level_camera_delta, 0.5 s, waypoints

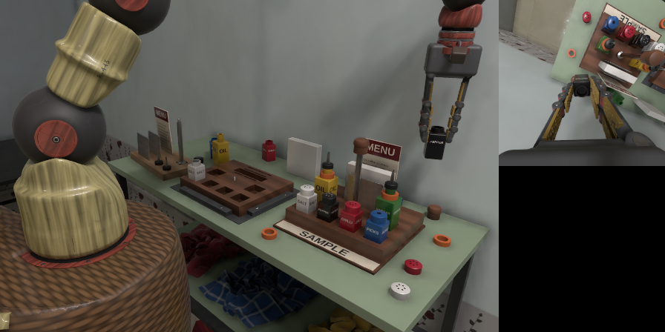R 403 231 784, 0 100 0, -95 0 31, 34. Base. Camera 460, 0 37 93, 100 -1 0

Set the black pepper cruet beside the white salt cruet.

R397452555500473500496 B500500500
